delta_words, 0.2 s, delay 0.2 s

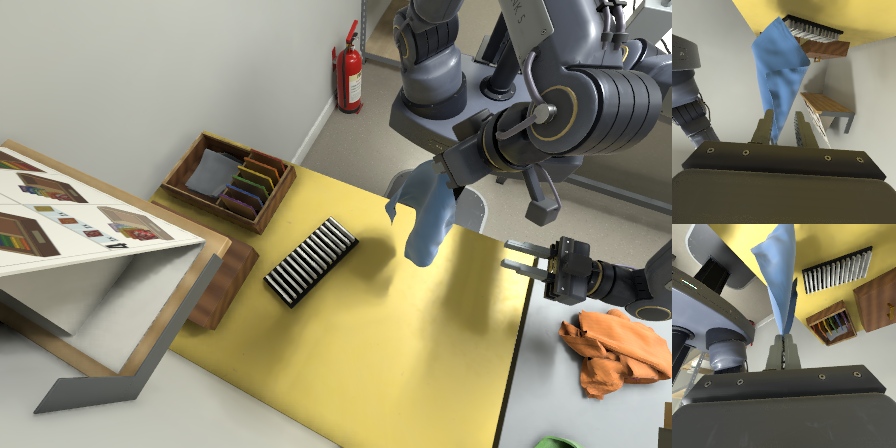R 147 407 284, -26 88 40, -85 -1 -53, 2. L 308 580 197, -93 7 37, -37 0 -93, 30. Base. Camera 801, -4 91 42, 100 4 0

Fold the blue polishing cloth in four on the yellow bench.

R right 2 down 1 away 1 tipnear 1 cw 13 tipright 1 close 2 L left 7 down 6 away 2 ccw 1 close 3 B500500500
